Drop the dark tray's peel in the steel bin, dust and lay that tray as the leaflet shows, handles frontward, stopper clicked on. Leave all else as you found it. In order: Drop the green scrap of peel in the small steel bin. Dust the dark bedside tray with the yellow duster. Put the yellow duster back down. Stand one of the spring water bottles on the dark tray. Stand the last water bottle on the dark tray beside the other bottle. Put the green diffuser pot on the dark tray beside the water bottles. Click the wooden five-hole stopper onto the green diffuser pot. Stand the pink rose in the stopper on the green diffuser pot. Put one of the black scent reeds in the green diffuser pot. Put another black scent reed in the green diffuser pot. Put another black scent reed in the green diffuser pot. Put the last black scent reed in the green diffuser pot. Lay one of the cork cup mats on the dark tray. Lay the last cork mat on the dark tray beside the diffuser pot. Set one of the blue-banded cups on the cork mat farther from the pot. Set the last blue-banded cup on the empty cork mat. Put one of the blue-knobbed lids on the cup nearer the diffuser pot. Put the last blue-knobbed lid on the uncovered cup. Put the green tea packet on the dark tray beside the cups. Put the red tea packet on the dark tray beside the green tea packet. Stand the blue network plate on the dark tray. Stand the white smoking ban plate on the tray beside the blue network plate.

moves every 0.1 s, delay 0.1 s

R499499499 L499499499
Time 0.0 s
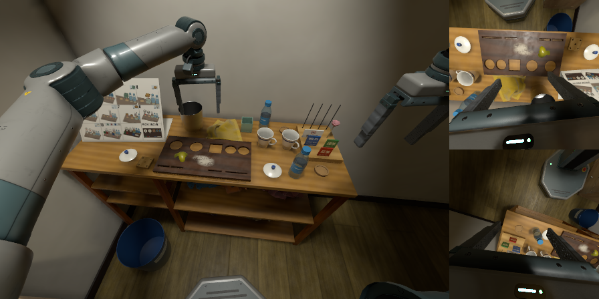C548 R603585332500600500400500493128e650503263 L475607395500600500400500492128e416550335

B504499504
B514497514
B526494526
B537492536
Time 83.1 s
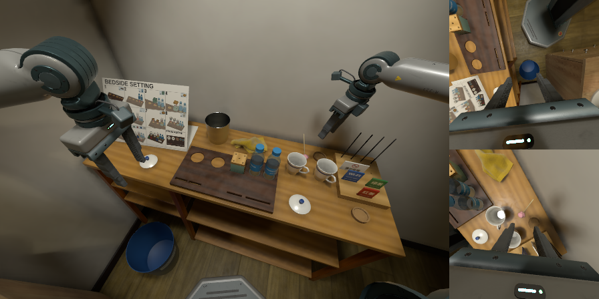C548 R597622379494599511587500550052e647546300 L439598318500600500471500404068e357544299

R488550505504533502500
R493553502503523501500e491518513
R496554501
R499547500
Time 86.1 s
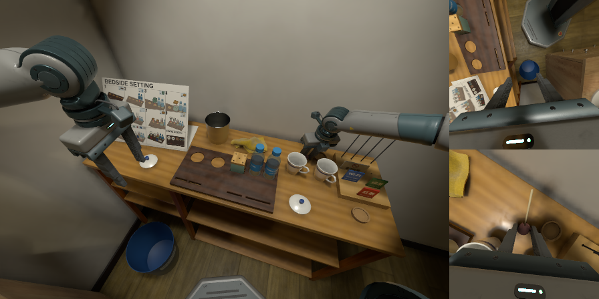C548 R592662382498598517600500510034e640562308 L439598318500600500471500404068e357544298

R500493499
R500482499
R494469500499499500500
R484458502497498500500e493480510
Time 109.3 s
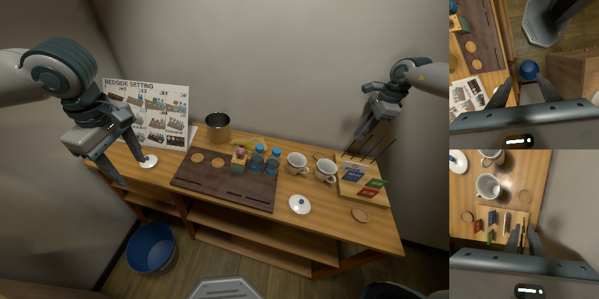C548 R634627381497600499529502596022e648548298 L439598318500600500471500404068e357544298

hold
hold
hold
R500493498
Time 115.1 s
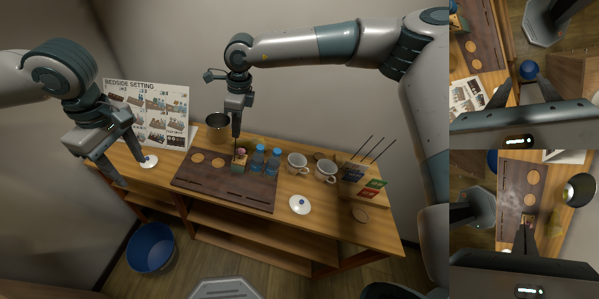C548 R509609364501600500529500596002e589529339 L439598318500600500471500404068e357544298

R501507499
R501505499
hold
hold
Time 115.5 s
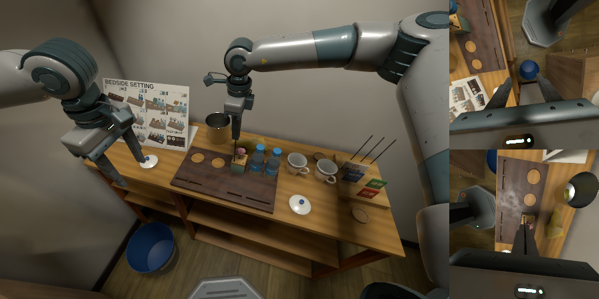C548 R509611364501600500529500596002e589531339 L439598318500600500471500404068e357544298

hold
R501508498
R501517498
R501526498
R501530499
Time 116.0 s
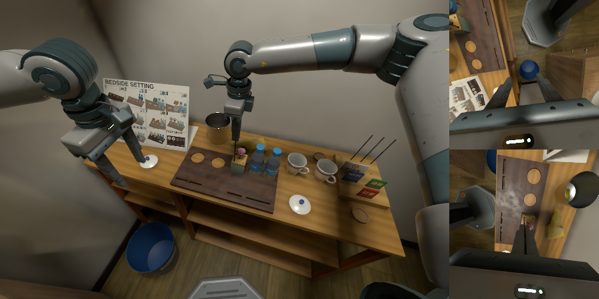C548 R509614364501600500529500596002e589532340 L439598318500600500471500404068e358544298

R500528499
R500523499
R500514499
hold
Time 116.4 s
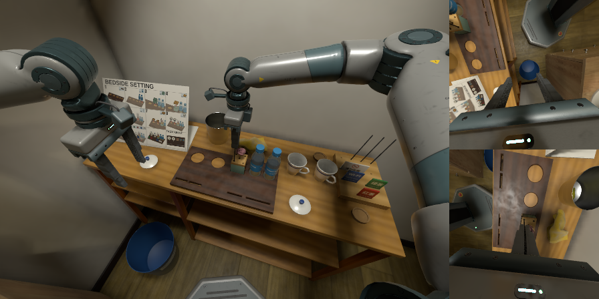C548 R509623364501600500529500596002e589538341 L439598318500600500471500404068e357544298

hold
hold
hold
R501499499500500500513
hold
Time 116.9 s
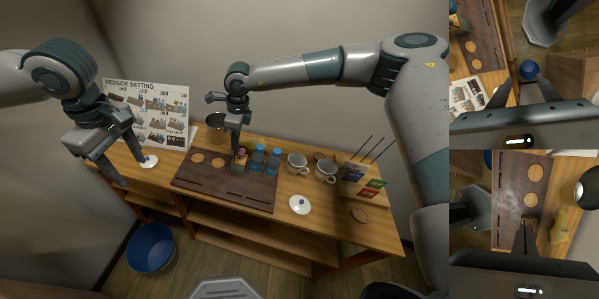C548 R509625364501600500529500596002e588539341 L439598318500600500471500404068e357544298

hold
hold
hold
hold
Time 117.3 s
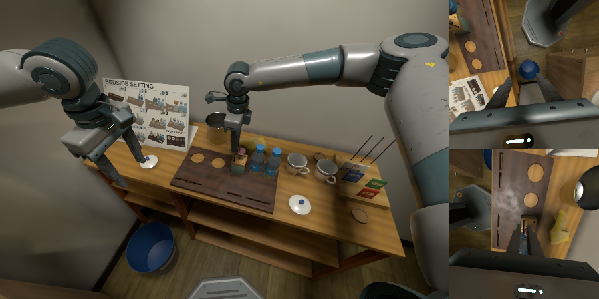C548 R509625364501600500529500596015e588539341 L439598318500600500471500404068e357544298

R501489499500500500507e499492499
R502477499
R506461499
R514452499
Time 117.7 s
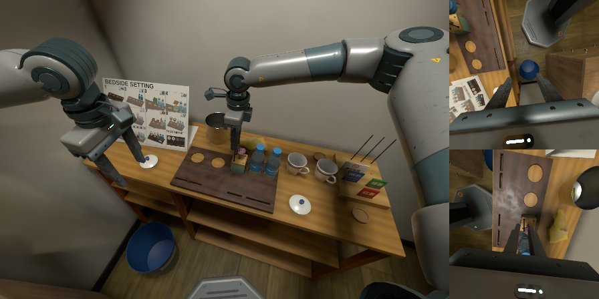C548 R509621364501600500529500596022e588537340 L439598318500600500471500404068e358544298

R530454501
R546463502
R559476503
R565487504e551498476
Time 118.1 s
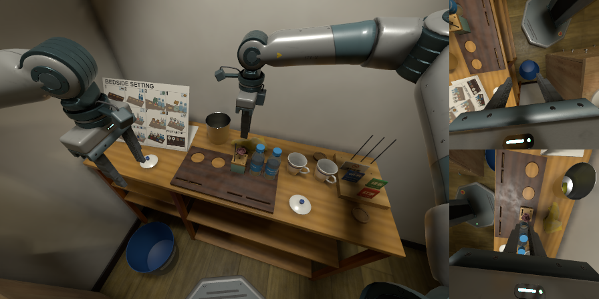C548 R517608365501600500529500596022e597529336 L439598318500600500471500404068e358544298

R567494504e551501474
R567499504500500500500e549505473
R567501504e547508472
R567501504e544509471
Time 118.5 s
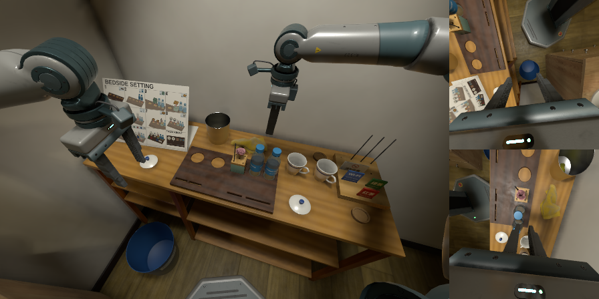C548 R539605367500600500529500596022e614529328 L439598318500600500471500404068e357544298

R567501504e541508470
R567501504
R567501505
R567501505
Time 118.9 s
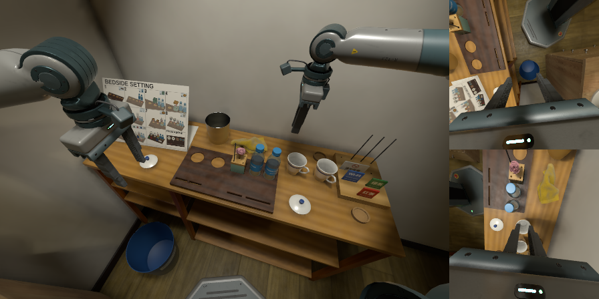C548 R561605368500600500529500596022e629532317 L439598318500600500471500404068e357544298

R567501505
R567501504
R566501505e524508473
R566501505e520506476
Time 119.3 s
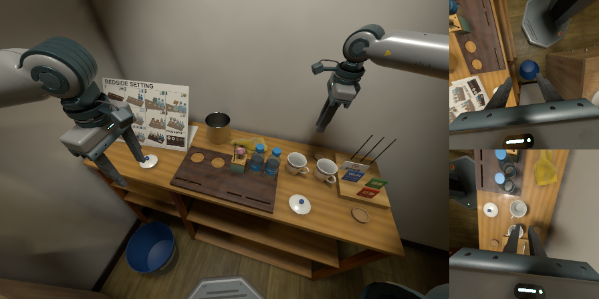C548 R586606371500600500529500596022e640536307 L439598318500600500471500404068e357544298

R566501505e518506477
R566501505e516508479
R566502505e514507480
R566502505
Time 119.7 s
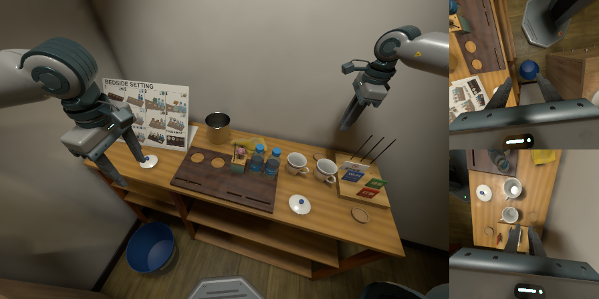C548 R608607373500600500529500596022e647538298 L439598318500600500471500404068e357544298

R567503505
R566505505
R564509504
R559513504
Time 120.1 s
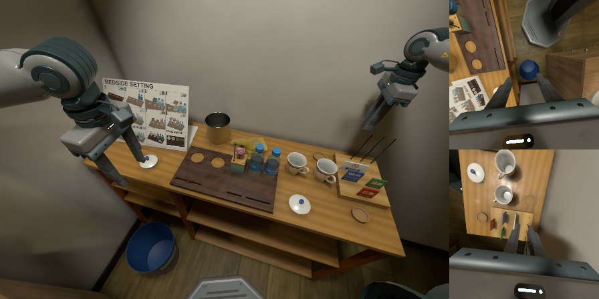C548 R630608375500600500529500596022e650541293 L439598318500600500471500404068e357544298

R546517503
R531518502
R516513501
hold
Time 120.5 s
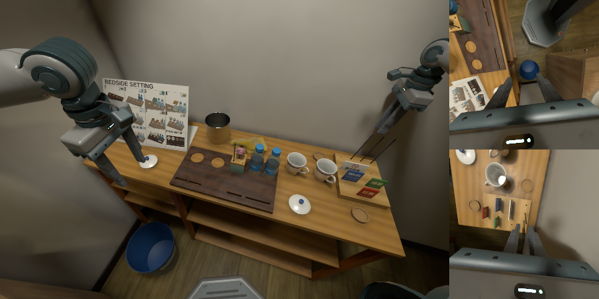C548 R645614376500600500529501596022e651544292 L439598318500600500471500404068e357544298

hold
hold
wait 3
R497498498
hold
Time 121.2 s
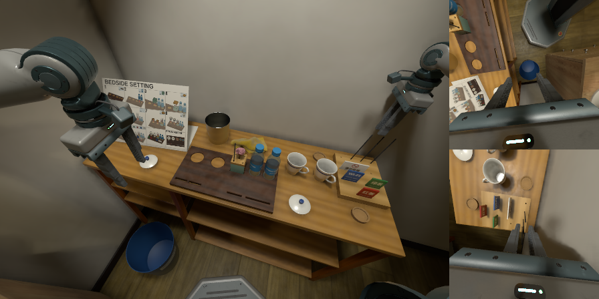C548 R646615377500600500529500596022e652544291 L439598318500600500471500404068e357544298

hold
R498498499
hold
hold
R495504502500500502500
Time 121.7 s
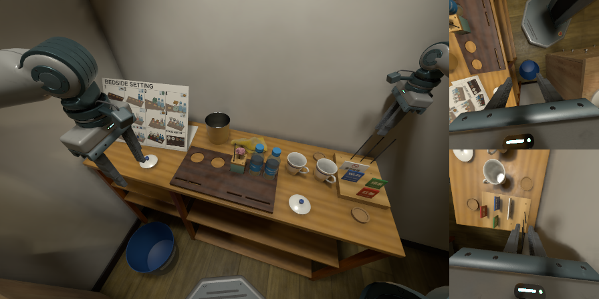C548 R646615377500600500529500596022e652544291 L439598318500600500471500404068e357544298

R492511504500500504500e495501509
R491521504499500504500
R493528502499500503500
R496527500
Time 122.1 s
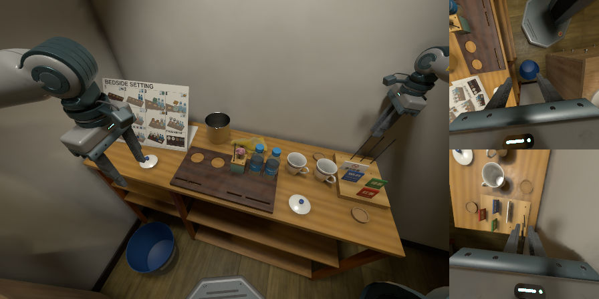C548 R644620378497600499529502596022e651545293 L439598318500600500471500404068e357544298

R498522499
R498512499
hold
hold
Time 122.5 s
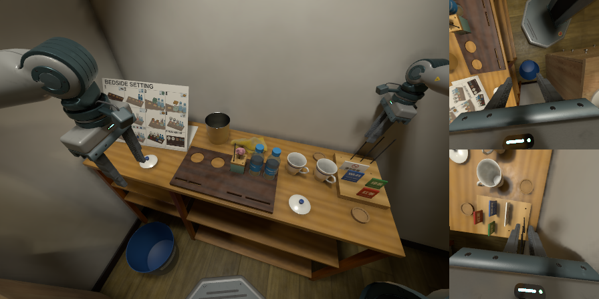C548 R643627378496600499529503596022e650548294 L439598318500600500471500404068e357544298

R499499499
hold
hold
R499499499501500500478
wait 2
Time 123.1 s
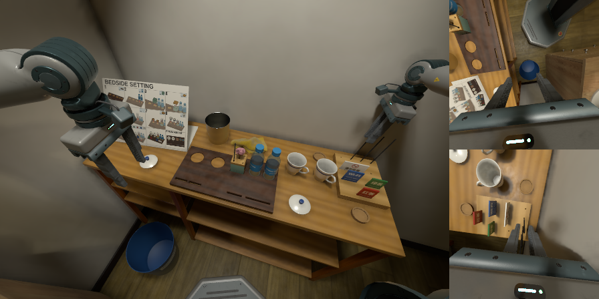C548 R643628378496600499529502596022e650548294 L439598318500600500471500404068e357544298

hold
R500492499
R500482499
R499467499
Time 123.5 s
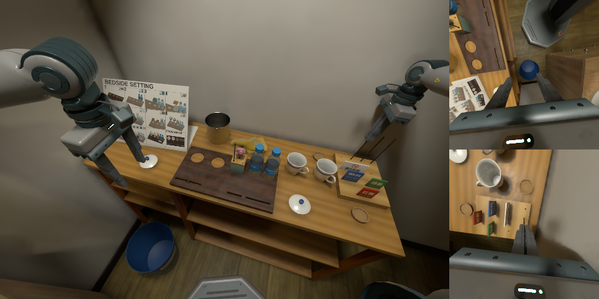C548 R643627378496600499529502596002e650548294 L439598318500600500471500404068e357544298

R496452498
R485446498
R468448497
R453456497e492480510
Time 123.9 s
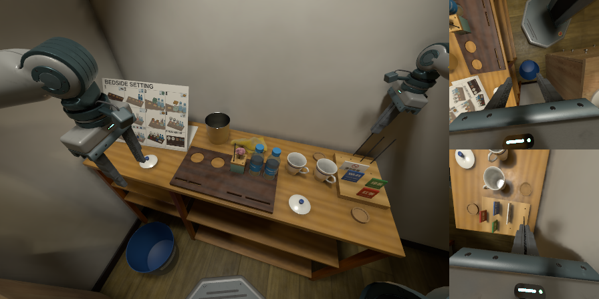C548 R642614378496600500529501596002e651544293 L439598318500600500471500404068e357544298

R443464496499500499500
R438470496
R435474495
R435476495500500500500
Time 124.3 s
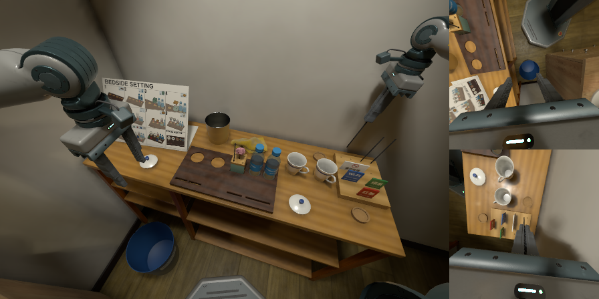C548 R625601377497600500529501596002e649538295 L439598318500600500471500404068e357544298

R434478495
R434479495e481484522
R434479495500499500500
R434479496
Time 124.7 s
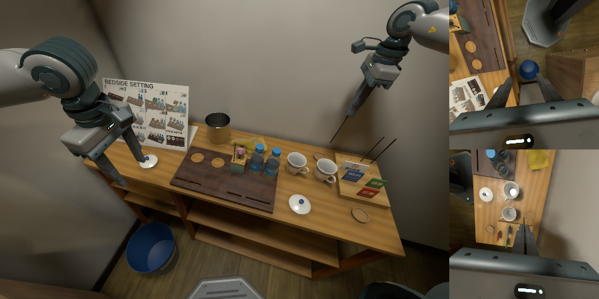C548 R604594376497600500529501596002e644534301 L439598318500600500471500404068e357544298

R434479495
R434479495500500500500
R434479496e467481528
R434479496e463480529
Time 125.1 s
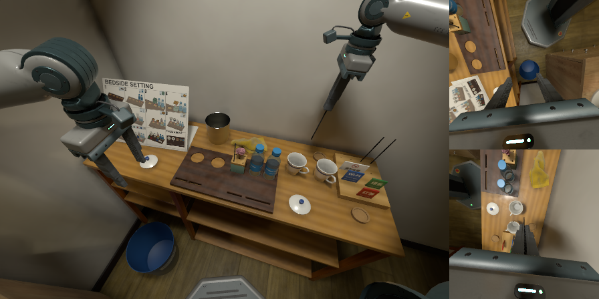C548 R582588375498600500529501596002e636528309 L439598318500600500471500404068e357544298

R434479496500500500500e461479528
R434479496e458480528
R435479496500500499500
R435479497
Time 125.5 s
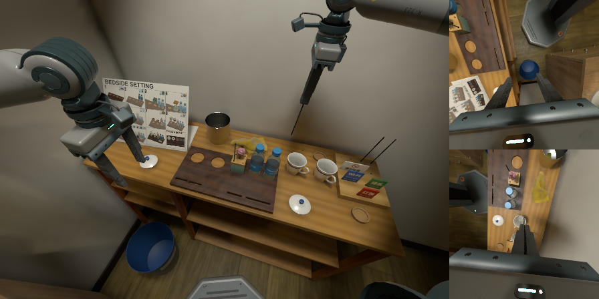C548 R560581374498600500529501596002e624521318 L439598318500600500471500404068e357544298

R435480497
R434483497
R433487497501500500500e447485522
R436499497e448491521
